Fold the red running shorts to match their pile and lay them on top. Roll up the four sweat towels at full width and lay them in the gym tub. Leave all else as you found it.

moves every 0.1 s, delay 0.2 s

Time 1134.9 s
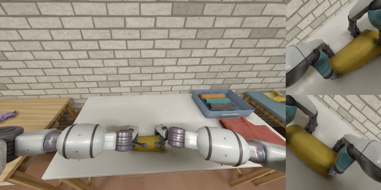C538 R528669345500600500479500598075t521510654i530605655m506605655e643595282 L483669342500600500494500400074t521490654i530396655m506396655e370593294 E500538

Rt500505500i500496500m500497500 Lt500495500i500504500m500504500
Rt500505500i500496500m500496500 Lt500496500i500504500m500504500
Lt500496500i500504500m500504500
Rt500504499i500496499m500496499 Lt500496500i500504500m500504500
Rt500504499i500496499m500496499 Lt500496499i500504499m500504499
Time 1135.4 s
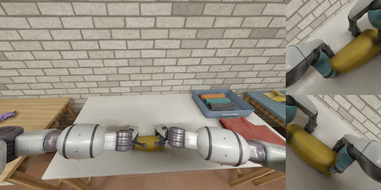C538 R528669345500600500479500598062t521517654i530598655m506601655e643595282 L483669342500600500494500400061t521483654i530403655m506401655e370593294 E500538

Rt500504500i500496500m500496500 Lt500496499i500505499m500504499
Rt500504500i500497500m500496500 Lt500496500i500504500m500504500
Ri500497500m500497500 Lt500497500i500503500m500503500
Rt500504500i500496500m500497500 Lt500497500i500503500m500503500
Rm500497500 Lt500496500i500504500m500503500
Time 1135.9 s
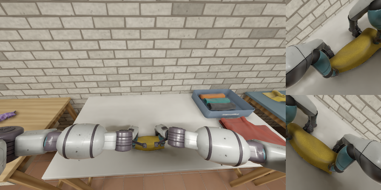C538 R528669345500600500479500598050t522523653i530592654m506595654e643595282 L483669342500600500494500400048t522477653i530410654m506407654e370593294 E500538

Rt500504500i500497500m500497500 Lm500503500
Rt500504500i500497500m500497500 Lt500496500i500503500m500503500
Ri500497500m500497500 Lt500496500i500503500m500503500
Rt500504500i500496500m500497500 Lt500496499i500504500m500503500
Rt500504499m500497500 Lt500496499m500503500
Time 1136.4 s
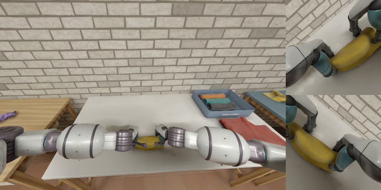C538 R528669345500600500479500598041t522528653i530588654m506590654e643595282 L483669342500600500494500400039t522473653i529414654m506411654e370593294 E500538

Rt500504499i500497500m500497500 Li500503500m500503500
Ri500497500m500497500 Lt500497500i500503500
Rt500503500m500497500 Lm500502500
Ri500497500 Lt500497500i500503500m500502500
Rt500503500m500498500 Lt500497500m500503500
Rt500503500i500497500m500497500 Lt500497500i500503500
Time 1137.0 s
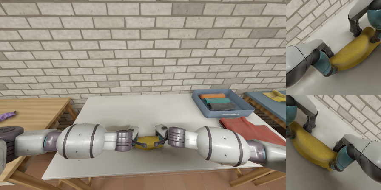C538 R528669345500600500479500598032t522532653i530583654m506585654e643596282 L483669342500600500494500400031t522469653i529418654m506415654e370593294 E500538

Rt500503500 Lt500496500m500503500
Rt500503499i500497499m500497499 Li500504499
Rt500504499i500497499m500497499 Lt500496499m500503499
Lt499498500m500502500
Lt499499500i500501500
Lt499500500
hold
Rt499501500i500499500
hold
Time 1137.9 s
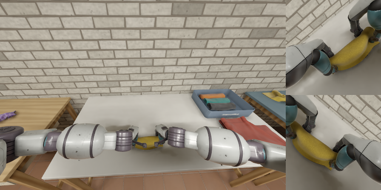C538 R528669345500600500479500598025t522535652i530579654m506581654e643595282 L484669342500600500494500400026t522467653i529421654m506420654e370593294 E500538

R500498500 L499498500t499500500
R500496500501499500500t500501500m500499500 L499496500501500500500
R501494500t500500501i500500501 L500494500502500500500
R501493500502500500500t500499500 L500493499502500500500
R500490500502500500500 L500490500502500500500
R500488500502500500500t500501500i500498500 L500488500503499500500
R500486501503500501500i500499499 L500486501503500500500
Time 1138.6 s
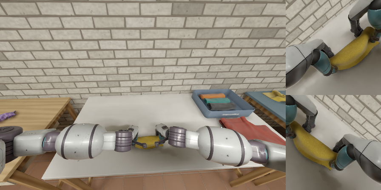C538 R528667345500600502478498598026t522534653i530580655m506581654e644595282 L483667342500600502494502400026t521467653i529422654m506420654e369593294 E500538

R500485502504500501500 L500485501504500500500e498494502
R500483503505500500500 L499483504505500501500e498492503
R499482506505500500500 L499483506505501501500e498493502
R498483507504500500500 L499483508504501500500e497493502
R498485509504501500500 L498484510504500500500e497493502
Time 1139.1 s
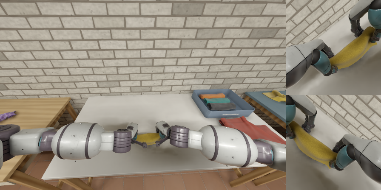C538 R528659346499600508478492597026t522534653i530580654m506581654e645593281 L483659343499600509494509401026t521467653i529422654m506420654e368590294 E500538

R498485511505501500500 L497484512504500500500
R498484512505500500500 L497484513505501500500
R497486511504500500500e498496506 L498487512504501501500
R497486512504501500500e498496507 L498487513504500501500
R497487513505501500500e497498506 L497487514505500500500
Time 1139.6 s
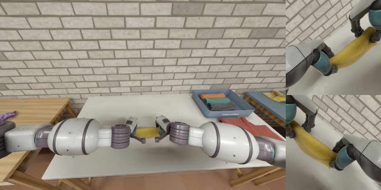C538 R527650352499599517479483596026t522534653i530580654m506581654e645592283 L482650349499599517493517402026t521467653i529422654m506420654e367586295 E500538

R497488513505501501500 L497488514505501500500
R497488513505501501500 L497487514505501500500
R498488513504500500500 L497488515504500500500
R498489514504500500500 L497489515504501500500
R497489515504501500500 L498489516504501500500e498491502
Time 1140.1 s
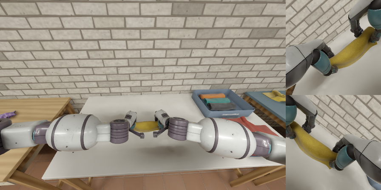C538 R525643359498597525480475595026t522534653i530580654m506581654e643591286 L480643356498597525492525404026t521467653i529422654m506420654e366583295 E500538

R497490515503501500500 L497489516504501500500
R497489515503501500500 L497489516503500500500
R497490515504501500500 L497491516503500500500
R497490515504501500500e495498508 L497491516503501500500
R497491516504500500500e495497509 L496491516503501500500
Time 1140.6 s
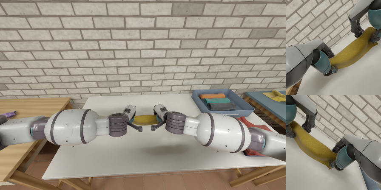C538 R524637367498595531481470593026t522534653i530580654m506581654e641590289 L478637365498595531491531405026t521467653i529422654m506420654e365580296 E500538

R496492516503500500500 L496491517504501500500
R496493516503501500500 L496492518504501500500e499494501
R497492517503501500500 L497492518503500499500
R497494517503500500500 L497493518503500499500
R497495516503500501500 L497495517503501500500
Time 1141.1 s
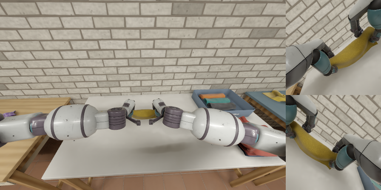C538 R522632376499593537482464592026t522534653i530580654m506581654e637590293 L477632374498593537489537408026t521467653i529422654m506420654e364577296 E500538

R497495514503501501500 L497495515503501500500
R498496512503501500500 L497496513502500500500
R498498509 L498498509502500500500
R498498506502500500500 L499498506e500496502
R499499503
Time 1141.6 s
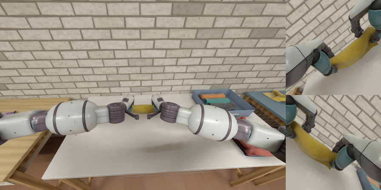C538 R520629384499591541484459590026t522534653i530580654m506581654e634591296 L475629383499591541489541409026t521467653i529422654m506420654e364576297 E500538

L500499501
L500500500
hold
Rt500502499i500498500m500499500
Rt500505499i500496500m500498500 Lt500499500i500499500
Rt500505499 Li500498500m500499500
Ri500497499 Lt500498500i500497500
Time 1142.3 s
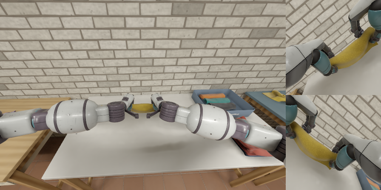C538 R520628386499590543484458589024t522535653i530579654m506580654e633591297 L474628385499591542489542410026t521467653i529422654m506420654e364575297 E500538

Rm500498500
Rt500502500i500499500
Rt500501500m500499500
Ri500499500
Rt500501500 B500499500
B500497500
B500495500
Rt500501500 B500493500
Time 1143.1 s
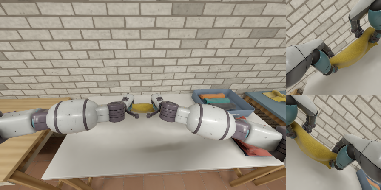C538 R520628386499590543484458589023t521535653i530578655m506579654e634591297 L475628385499591542489542410026t521465653i529419654m506419654e364575297 E500538

B501491500
R501500500 B501489500
B500487500
B500485500
B501483500
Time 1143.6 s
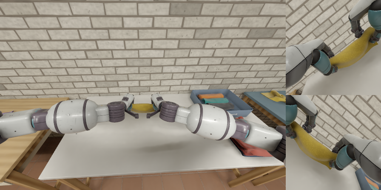C538 R520628386499590543484458589024t521535653i530578655m506579654e633591297 L475628385499591542489542410026t521465653i529419654m506419654e364575297 E500538

B501482500
B501480500
B501478500
B501476500
B501475500
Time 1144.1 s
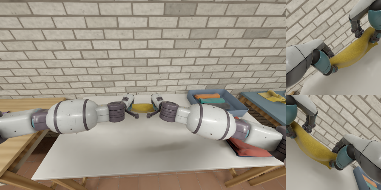C538 R520628386499590543484458589024t521535653i530578655m506579654e633591297 L475628385499591542489542410026t521465653i529419654m506419654e363575297 E500538

B501474500
B501472500
B501470500
B501469500
B501468500
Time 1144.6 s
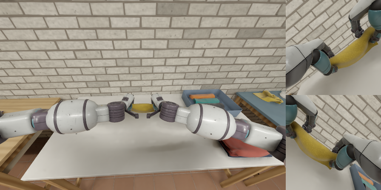C538 R520628386499590543484458589024t521535653i530578655m506579654e634591297 L475628385499591542489542410026t521465653i529419654m506419654e364575297 E500538

B501466500
B502465500
B502465500
B501464500
B501462501
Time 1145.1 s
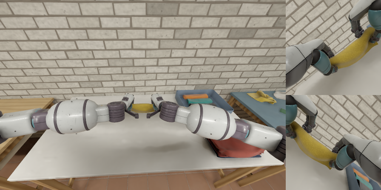C538 R520628386499590543484458589024t521535653i530578655m506579654e632591297 L474628385499591543489542410026t521465653i529419654m506419654e362575297 E500538

B502461501
B502461500
B501461499
B501460500
B502460500
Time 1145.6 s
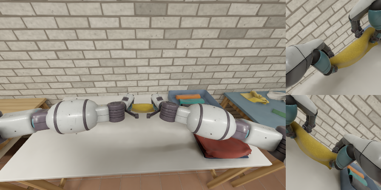C538 R520629386499590543484458589024t521535653i530578655m506579654e633591297 L474628385499591542489542410026t521465653i529419654m506419654e364575297 E500538

B502460500
B502459500
B501459501
B501459500
B502459500
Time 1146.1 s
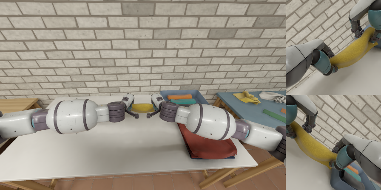C538 R520628386499590543484458589024t521535653i530578655m506579654e631591297 L474628385499591542489542410026t521465653i529419654m506419654e362575297 E500538

B502459500
B502459500
B501460500
B501461500
B502461500
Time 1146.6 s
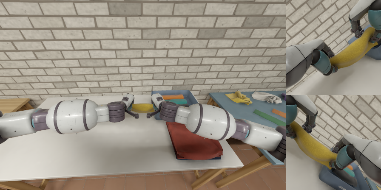C538 R520629386499590543484458589024t521535653i530578655m506579654e631591297 L474628385499591542489542410026t521465653i529419654m506419654e362575297 E500538

B502461500
B501462500
R500501500499500500500 B501463500
B502465500
B502466500
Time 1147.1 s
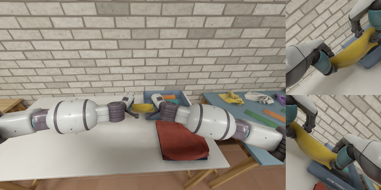C538 R520629386499591542484458589024t521535653i530578655m506579654e631591296 L474629385499591542489542410026t521465653i529419654m506419654e362575297 E500538

B501466500
R500500501 B501467501
B501469501
B501470500
B501471499
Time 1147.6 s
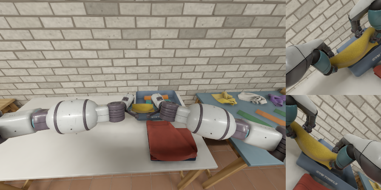C538 R520629386499591542484458589024t521535653i530578655m506579654e632591297 L474628385499591542489542410026t521465653i529419654m506419654e362575297 E500538

B501473500
B501475500
B501476500
B501478500
B501480500
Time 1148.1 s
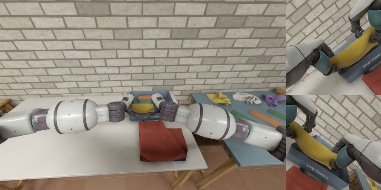C538 R520629386499591542484458589024t521535653i530578655m506579654e633591297 L474628385499591542489542410026t521465653i529419654m506419654e364575297 E500538

B501481500
B501483500
B501485500
B500487500
B500488500
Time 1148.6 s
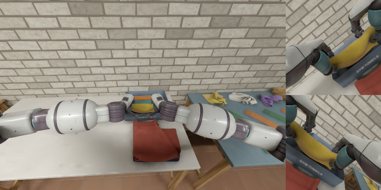C538 R520629386499591542484458589024t521535653i530578655m506579654e632591297 L474628385499591542489542410026t521465653i529419654m506419654e363575297 E500538

B500490500
B500493500
B500495500
B501497500
hold
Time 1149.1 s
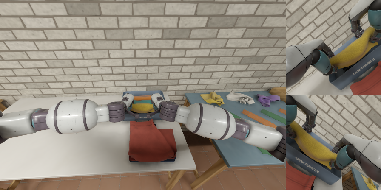C538 R519628386499591542484458589024t521535653i530578655m506579654e633591297 L474628385499591542489542410026t521465653i529419654m506419654e363575297 E500538

hold
hold
hold
hold
hold
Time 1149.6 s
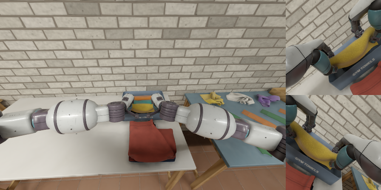C538 R520629386499591542484458590024t521535653i530578655m506579654e634591297 L474628385499591542489542410026t521465653i529419654m506419654e364575297 E500538

hold
R500500502 L500500502
R501500504 L501500504
R502500507499500500500 L502500506499500500500
R502500509 L502500508
R502501511499500500500 L503501511498500500500
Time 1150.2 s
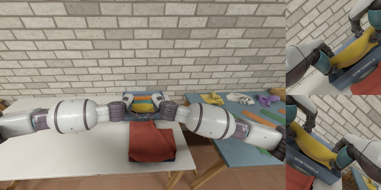C538 R520628387499591542484458589024t521535653i530578655m506579654e633591297 L475628386499591542489542410026t521465653i529419654m506419654e365575298 E500538

R503502513498500500500 L503502513
R503502515498500500500 L503502515498500500500
R503503517498500500500 L503503517498500500500e508496509
R503504518498499500500 L504505517497500500500
R504505518497499500500e497494506 L504505517497500500500
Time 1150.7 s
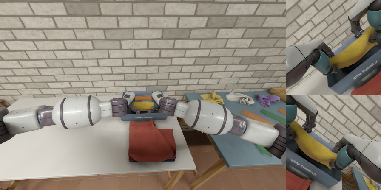C538 R521629393499592539484461591024t521535653i530578655m506579654e632590299 L476629392499592539489539409026t521465653i529419654m506419654e367575301 E500538

R504506517497500500500e496495506 L503506517
R502506516498500501500e495497506 L503507516498500500500
R502509515497500500500 L503510515497500500500
R503510516497500500500 L502509516497499500500
R502511515497500500500 L502510515496499499500
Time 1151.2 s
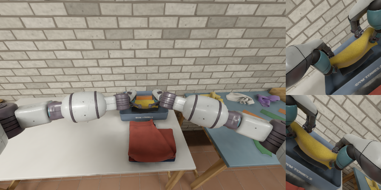C538 R522633403499594534483466593024t521535653i530578655m506579654e629588303 L478633402499594534489534407026t521465653i529419654m506419654e374574307 E500538

R501512514496500500500 L502512514496500499500
R501513512496500500500 L500513512496500500500t500499500
R501514511496500500500 L500514510496500500500
R500515509496499500500 L500515509496500500500e508500506
R500515509496500500500 L500516509496500500500e507500506
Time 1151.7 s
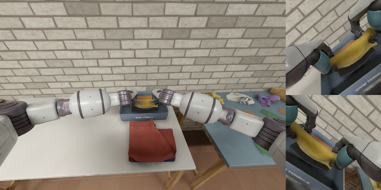C538 R523639410499596527483473595023t521535653i530578655m506579654e625588306 L478639408499596528490527404026t521465653i529419654m506419654e378575309 E500538

R500516508497500500500 L500516508497500500500e507502504
R500517506497500500500 L500516506497500500500
R499514505497500500500 L500513505497500500500
R499512503497500500500 L499513503497500500500
R500509502e498500503 L499510502t499499500
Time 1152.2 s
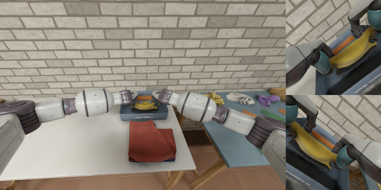C538 R523648414499598521482480596023t521535653i530578654m506579654e621590308 L478648413499598521490521403026t522465653i529419654m506419654e382576312 E500538

R500506501e499499502 L500506502499500500500
hold
R500500500
R500501500499500500500 L500500499
R500501500 Lt500500501
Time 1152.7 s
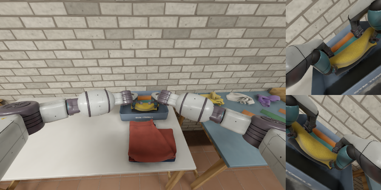C538 R523652415500598518483482597023t521535653i530578654m506579654e620590309 L478652414499598517490517402025t521465653i529419654m506419654e383578313 E500538

hold
hold
Lt500500499
hold
R500501500 L500501500
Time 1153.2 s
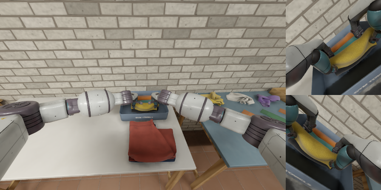C538 R523652415500599517483483597023t521535653i530578654m506579654e620590309 L478652414499598517490517402025t521465654i529419654m506419654e383578313 E500538

R500502499 L500503499499500500500
R500504499499500500500 L500505499498500499500t501500500
R500505499498500500500 L500505499
R500505499498500500500 L500505499498500500500
R500505499498500500500 L500505498
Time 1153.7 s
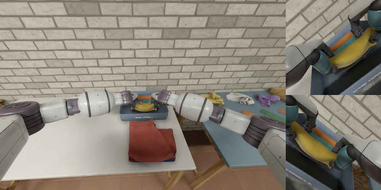C538 R523653415500599516483484597023t521535653i530578654m506579654e619590309 L478653413500599516490516402026t521465653i529419654m506419654e383578313 E500538

R500505498498500500500 L500505499498500500500
R500505498498500500500 L499506498498500500500
R500505498498500500500 L499505498498500500500
R500505498498500500500 L500505498497500500500
R500505498497500500500 L500505498497500500500
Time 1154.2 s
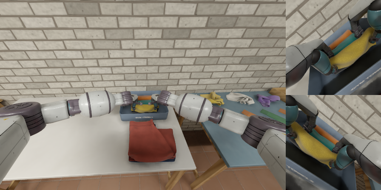C538 R523656414500599512483488598023t521535653i530578654m506579654e619591310 L478656412500599512490512401026t522465653i529419654m506419654e384579313 E500538

R500504498496500500500 L500504498497500500500e502496502
R500504498496500500500 L500505498496500500500
R500504498495500500500 L500504498495500500500
R500506498495500500500 L500506497495500500500i501501500
R500504498495500500500 L500504498495500500500
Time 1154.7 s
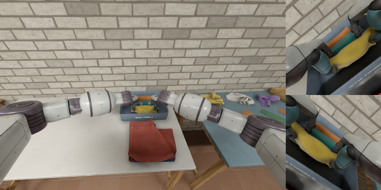C538 R523659413500600506482494598023t521535653i530578654m506579654e618591311 L478659411500600506490506401026t522465653i529418654m506419654e385578314 E500538

R500504497495500500500 L500504497495500500500t499500500
R500504497495500500500 L500504497495501500500
R500505497495500500500 L500505497495500500500t499499500i500501501
R500504497495500500500 L500505497495500500500
R500504497495500500500 L500506496495500500500t500499500m499499500
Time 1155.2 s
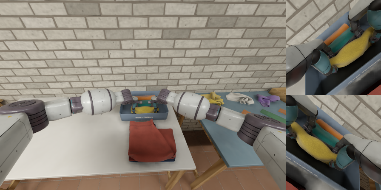C538 R523662411500600497482503598023t521535653i530578654m506579654e616590312 L478661409500600497489497401026t521466653i530419654m506419654e387578315 E500538

R500504497495500500500 L500506496495500500500i499502500
R500504497495500500500 L500505497495500500500i499502499
R500504497495500500500 L499504497495500500500m500500501
R500504497495500500500e498496504 L499505496495500500500
R500504496496500500500 L499505496495500500500e503497503
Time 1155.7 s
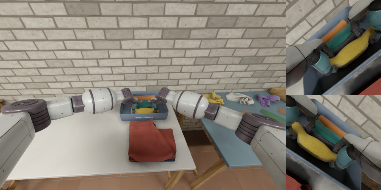C538 R523664409500599488482512598023t521535653i530578654m506579654e614590313 L478664407501599488489489401026t521465653i529419655m505418654e388578316 E500538

R501504496496500499500 L500505496495500500500
R500500500500500500500 L500500500500500500500
L500501501
Lt501498499
hold
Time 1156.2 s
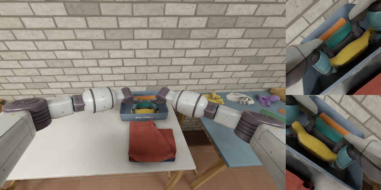C538 R523665407500599484482516597023t521535653i530577654m506578654e613589314 L478664406501599484489485402025t521465653i529420654m506420654e389577317 E500538

Li501499500m501498501
R500501501
hold
R500501500499500500500 L500501500499500500500i500498500m500497500
R500501499498500500500 L500502499498500500500
R500501499497500500500 L500502498497500500500t500500501
R500501498496500499500 L500503497496500500500
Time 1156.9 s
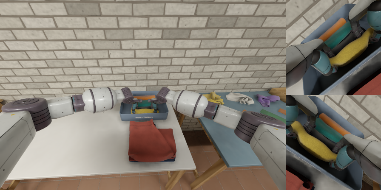C538 R523664407500599484482516597022t521535653i530577654m506578654e614589314 L478664406501599484489484402024t522464653i530420654m506420654e389577317 E500538

R501502496496500499500 L500503496495500500500t500498500i500501500m499500500
R501502496495500500500 L500503496495500500500t500494499i500504500m500503500
R501502497495500500500 L500503496495500500500t500495499
R500501498 L499503497496500501500
R500501498498500499500 Lm500501500
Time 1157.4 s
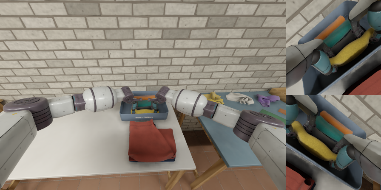C538 R523665405500597477483523596023t521535653i530577654m506579654e612589315 L478664404501597477490478403024t522463653i530419654m506418654e390577317 E500538

Lt500499500
hold
Li500501500
Lt500499500
R500500502t500500499i500501500m499501500 Lt500501500i499500500m500499501
R500500503500500501500t500497500i500505501m499505501 L499501502499500500500t500505500i500496500m500496501
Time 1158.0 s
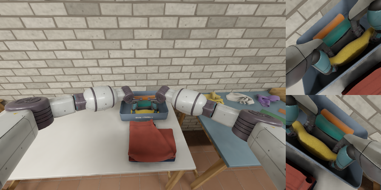C538 R523665404501597474483526595023t521535653i530577654m506579654e611588316 L478665403501597474490475404021t522462653i530420655m506421654e390576318 E500538

R500499503t500494500i500509500m500508500 Lt500508500i500493500m500492501
Rt500498500i500506500m500505500 Lt500504500i500495500m500495501
R500499503t500499500 L499500503t500501500i500499500
R500499505t500497500i500505500m500505500 L499499505t500502500i500496500m499494501
R500499505t500493500i500509500m500509500 L500499505t500506500i500492500m499488501
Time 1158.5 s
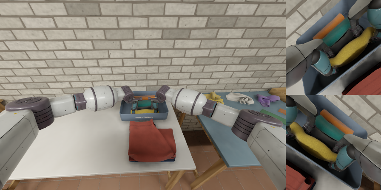C538 R523664405500597474482526595033t521531653i530584654m506584654e611588316 L478665403501596474489474404031t521469653i530416654m506418654e391576318 E500538

Rt500490500i500510500m500514500 Lt500509500i500486500m499484500
Rt500492500i500508500m500514500 Lt500510500i500485500m500482500
Rt500499500i500501500m500507500 Lt500502500i500492500m500489500
R500498501t500499500i500501500m500504500 L499499502t500500499i500496500
R500495502t500496500i500504500m500505500 L499496503t500502500i500495500m500494501
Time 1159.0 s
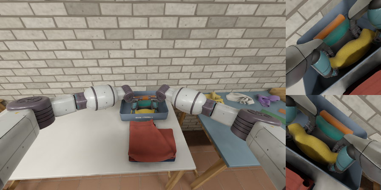C538 R523664407500597474482526595055t521521653i530595654m506599654e611588317 L478664404501596474489474404055t521478653i530403654m506403654e391576319 E500538

R500494502t500494500i500506500m500506500 L499495503t500506500i500492500m500491501
Ri500504500m500502500
Ri500501500m500497500 L500500500i500501500m500497500
Rm500496500 Li500504500
Rm500497500 Li500505500m500502500
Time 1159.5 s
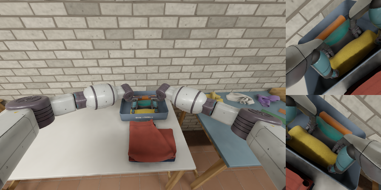C538 R523662407500597474482526595064t521517653i530600654m506604654e611587317 L478662405501596474489474404067t521482653i530395654m506394655e391575319 E500538

Lm500503500
Lm500504500
Lm500505500
hold
hold
